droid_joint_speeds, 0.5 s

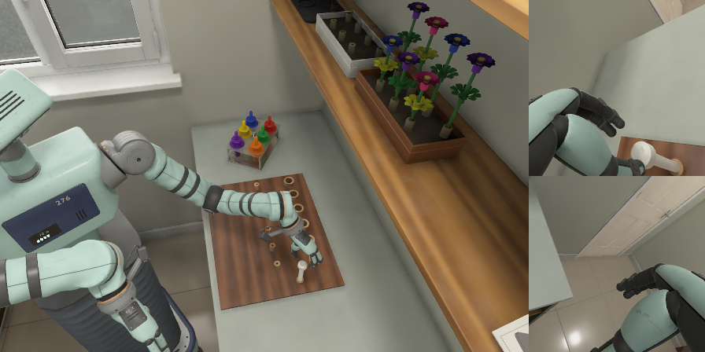R joints 126 34 -99 95 -115 80 -113, 481 38 363, 0 0 -100, 100 0 0, 81, tips 13 -10 103, 18 89 104, 3 90 105. L joints 20 32 23 99 59 -109 40, 482 478 154, 0 0 -100, -96 -29 0, 39, tips 13 -14 104, 18 -65 105, 3 -65 105. Torso joints 339. Base. Camera 800 37 1096, -50 45 -74, 66 75 1

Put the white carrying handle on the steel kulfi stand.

[0.00, 0.00, 0.00, 0.00, 0.00, 0.00, 0.00, 0.00, 0.000, 0.000, 0.000, 0.000, 0.000, 0.000, 0.000, 0.000, 0.000, -0.08, -0.04, -0.03, -0.04, -0.10, 0.18, -0.09, 0.52, 0.000, 0.000, 0.000, 0.000, 0.000, 0.000, 0.000, 0.000, 0.000, 0.000, 0.000, 0.000, 0.000]
